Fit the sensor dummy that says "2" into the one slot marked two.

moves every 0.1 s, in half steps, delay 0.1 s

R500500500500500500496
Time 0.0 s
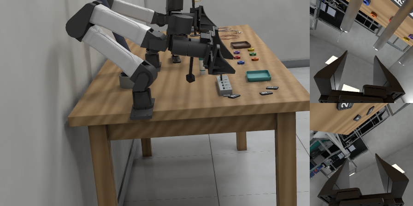C516 R559587647597523498513450586075 L565587795598518489505533594075

R500500500497498501500
R500502500494496504496
R499504502487492512500
R499504502480486518496
R497506501472478524500
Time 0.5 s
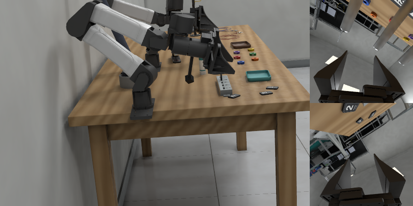C516 R558588647596528500513456589063 L565587795598518489505533594075

R495514507469468527495
R493520506466464530500
R492522505466462530496
R492524504468458529500
R493524506471454528496
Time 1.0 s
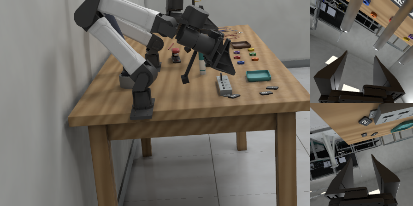C516 R556593648584552513494484599054 L565587795598518489505533594075

R493526508474452525500
R491528507475450521496
R492530510480448520500
R492530510482446519496
R494530511486448516500
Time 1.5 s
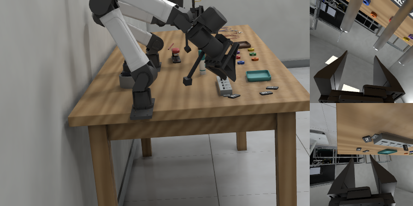C516 R554601649563572531456500590042 L565587795598518489505533594075

R496528511491454514496
R502524511495466509500
R506520513498480506500
R505514510499490502500
hold
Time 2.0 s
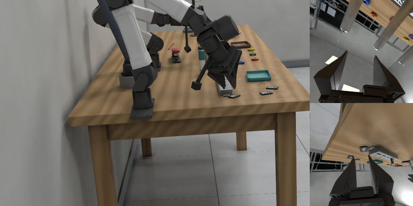C516 R553608651545579541433500574038 L565587795598518489505533594075

hold
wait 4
R502506507502500501495
R498514512506502502500
R497526514513510500500
R498534512519514501500
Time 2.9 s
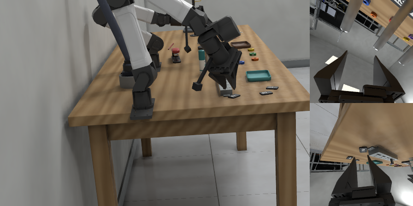C516 R553608652545579541433499574033 L565587795598518489505533594075

R500538513519514501500
R502534511517512500500
R502526511
R502520511
hold
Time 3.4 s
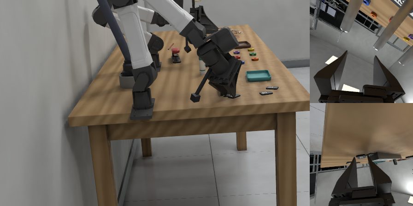C516 R554615655550573546440490580033 L565587795598518489505533594075

R498512506
hold
hold
R504504506500500500496
R511498506
R511498506
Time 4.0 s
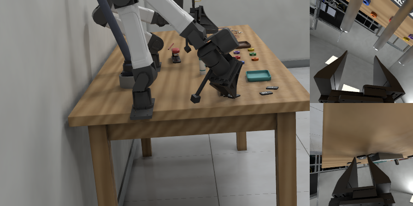C516 R555616655551573546441490580029 L565587795598518489505533594075

R512498502
hold
R510498502499500497493
hold
R504500499501500498495
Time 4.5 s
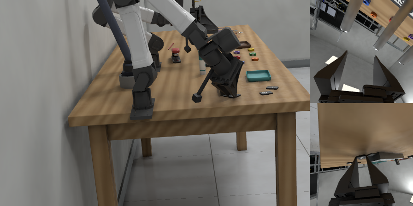C516 R556616656551573546441490580025 L565587795598518489505533594075

R502500494
R501500492500500500500
R500500487
R501500485
R502498488
R502498490
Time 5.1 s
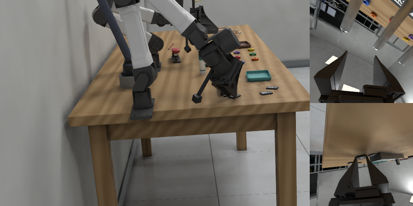C516 R555616654551573546442490581025 L565587795598518489505533594075

hold
hold
hold
R503498499500500500510
R503498499500500500509
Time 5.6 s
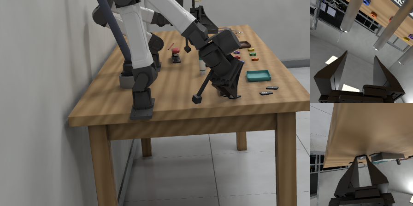C516 R555616653551573545442491581025 L565587795598518489505533594075

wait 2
R504498499
R507498505
R511498506
R514498507
R514500507
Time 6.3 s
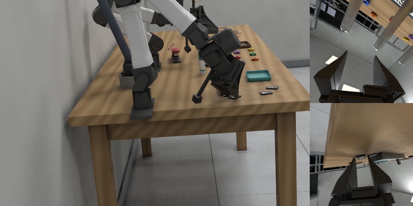C516 R556616654551573546442490581034 L565587795598518489505533594075

R507504505
R503506503500500500500
R501508504
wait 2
R502508505498498499496
R506506507498498499466
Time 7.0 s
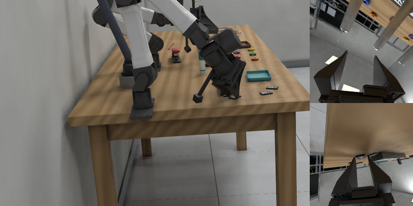C516 R556616654551573545442490581032 L565587795598518489505533594075

hold
R499504502
R496492499501502503500
R492476499502504505500
R488454510503508516500
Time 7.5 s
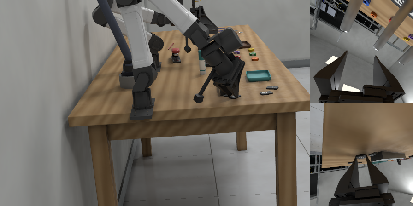C516 R556616655550574546442489581025 L565587795598518489505533594075

R491436520505516527500
R489434530502524541500
R481442540500528551500
R473456545495530554500
R468466548490532556500
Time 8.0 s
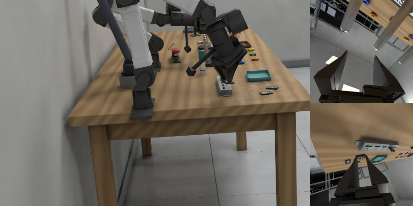C516 R552603661532586540463472589025 L565587795598518489505533594075

R468474548485532554500
R471478549477534551500
R471484549470534547500
R471490549466534541500
R473500544464532534500
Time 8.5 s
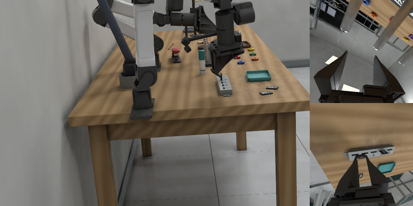C516 R544597673501598519501481598025 L565587795598518489505533594075

R478508537465526526500
R486516527475516516500
R494518517486508508500
R497514509492504504500
hold
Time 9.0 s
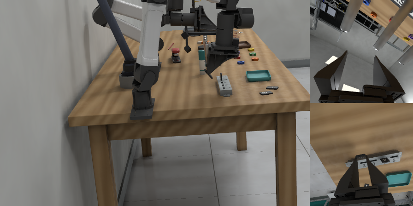C516 R540599680487599499518503598025 L565587795598518489505533594075

hold
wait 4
R501510496497500501508
R502520494
R501532496496498499500
R506540496497496497508
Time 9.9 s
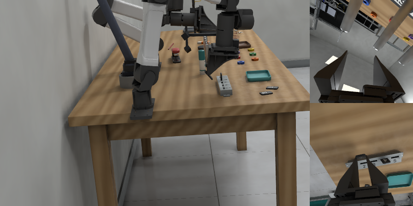C516 R540601680487599498519504598025 L565587795598518489505533594075

R514546492496496494500
R520548492496498494500
R528534493
R532514493498500499500
R536502494498500499500
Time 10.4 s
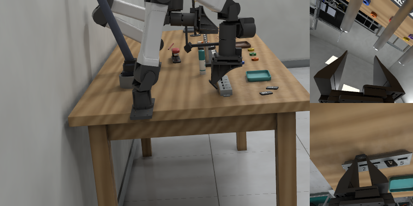C516 R544610679492600496517505598025 L565587795598518489505533594075

R540496495
R544498497
R546498498501500492508
R543500499
R541502498
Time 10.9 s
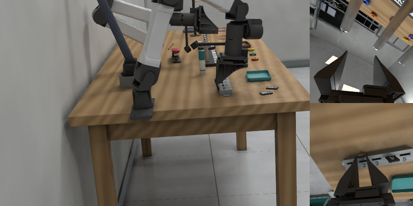C516 R548609678487599495517507598026 L565587795598518489505533594075

R537504499
R534504500
R526502503501500485500
R519498507
R504490508
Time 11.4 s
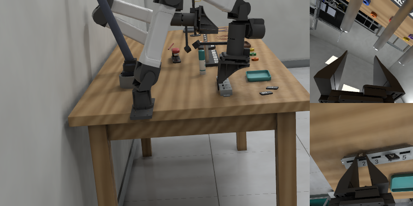C516 R549608678487599495517507598026 L565587795598518489505533594075

R494478504
R504470499501500492500
R521468495
R527478495
R527494495
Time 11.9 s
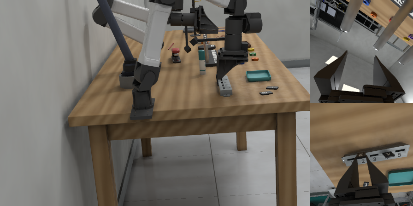C516 R549604679491600497517505598026 L565587795598518489505533594075

R521506495
R515508495
R510504495498500499500
hold
hold
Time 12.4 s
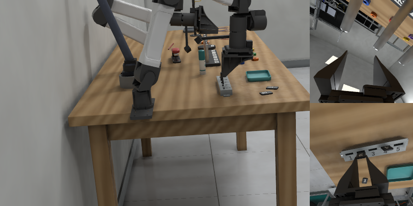C516 R553603679492600497518504598026 L565587795598518489505533594075

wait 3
R499506496497496503504
R496510494496496505500
R498510495
R501508498499498502500
R501510496
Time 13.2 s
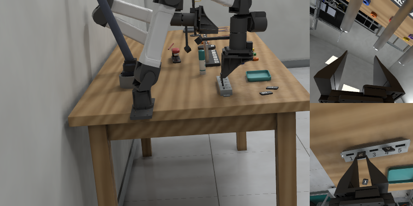C516 R552604679491600496516506599025 L565587795598518489505533594075

R503512499
R503514499
R501516496498500506500
R501516498497500508500
R503514499499500508500
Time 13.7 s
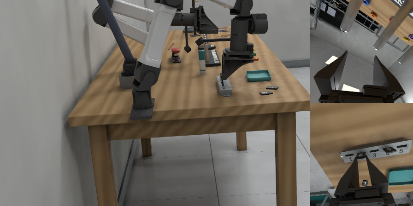C516 R552606678489599495516506599025 L565587795598518489505533594075

R503512499499500508500
R503512499499500508500
R503514499498500510500
R504512499501500509500
R503510499
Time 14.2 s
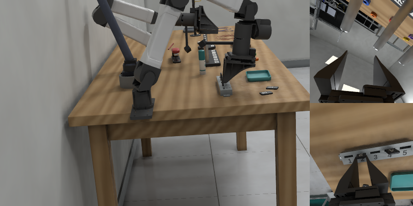C516 R553608678483598494515509598025 L565587795598518489505533594075

hold
hold
R503510499499500504512
hold
hold
hold
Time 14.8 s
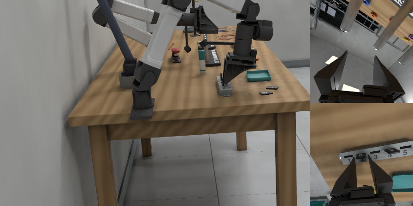C516 R553609678481598494515509598037 L565587795598518489505533594075

R502498501500500500500
R500486500501500498500
R500470500500500494503
R502452501500500487500
R500434500501500479510
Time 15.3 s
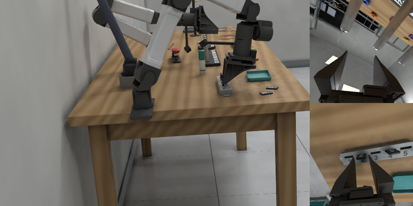C516 R552608679481598494515509598040 L565587795598518489505533594075

R496420501501500468500
R489420502499500463512
R480432501496500469500
R479452499497500480513
R482470498498502489500
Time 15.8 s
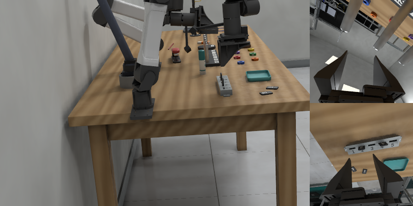C516 R551591679504600494516505599062 L565587795598518489505533594075

R486482497
R492490499499500497500
hold
hold
hold
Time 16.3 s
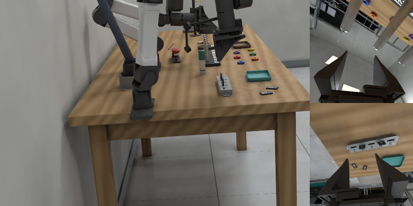C516 R549588679509599494517505598075 L565587795598518489505533594075

hold
hold
hold
hold
hold
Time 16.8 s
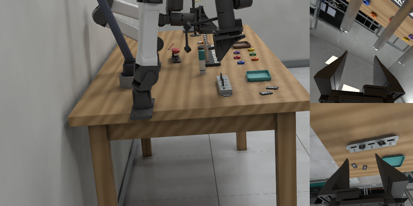C516 R549588679509599494517505598075 L565587795598518489505533594075

hold
hold
hold
hold
hold
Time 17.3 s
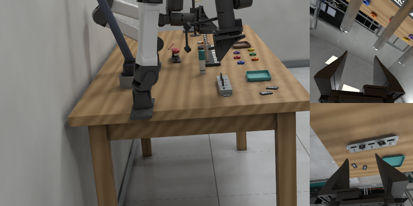C516 R549588679509599494517505598075 L565587795598518489505533594075

done
